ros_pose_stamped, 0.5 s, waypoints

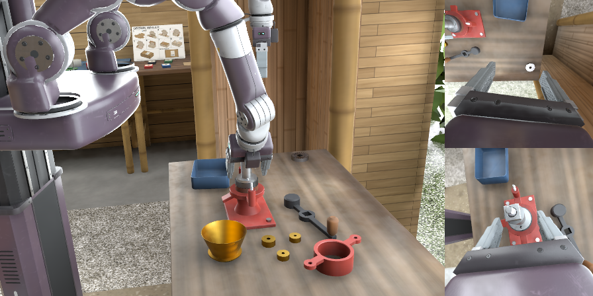R 413 40 125, -12 56 -82, 98 19 -1, 74. L 454 320 318, 0 0 -100, 0 100 0, 94. Base. Camera 453 -956 552, -9 93 -35, 100 8 -5
right_pose: {position: {x: 0.4134, y: 0.0396, z: 0.1250}, orientation: {x: -0.607, y: -0.737, z: -0.187, w: 0.233}}
right_gripper: {position: 0.0736}
left_pose: {position: {x: 0.4542, y: 0.3201, z: 0.3184}, orientation: {x: 0.000, y: -1.000, z: -0.002, w: 0.002}}
left_gripper: {position: 0.0940}
base: {forward: 0.0000, left: 0.0000, turn_left: 0.000}

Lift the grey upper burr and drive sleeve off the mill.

right_pose: {position: {x: 0.4106, y: 0.0550, z: 0.1040}, orientation: {x: -0.608, y: -0.736, z: -0.189, w: 0.231}}
left_pose: {position: {x: 0.4542, y: 0.3206, z: 0.3182}, orientation: {x: 0.000, y: -1.000, z: 0.000, w: 0.001}}
base: {forward: -0.0002, left: 0.0000, turn_left: 0.000}
